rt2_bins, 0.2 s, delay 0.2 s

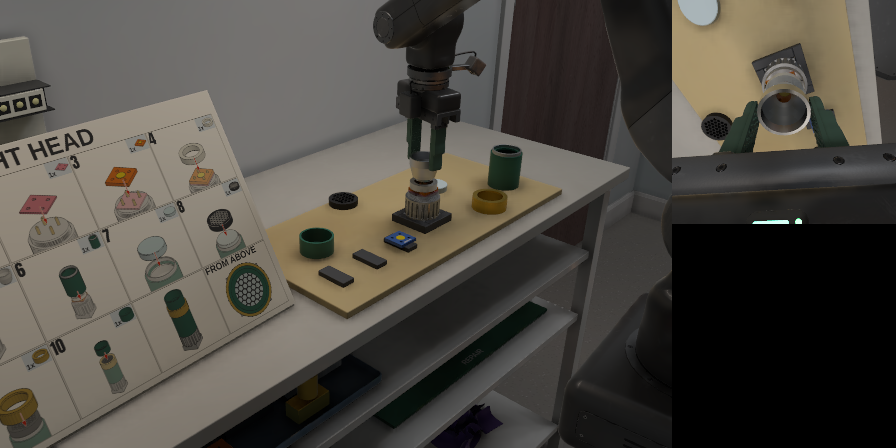R 559 -183 129, 0 0 -100, -94 34 0, 48. Base. Camera -35 760 560, 57 -69 -45, -77 -64 0

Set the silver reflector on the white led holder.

0 128 128 125 128 128 128 152 128 128 128
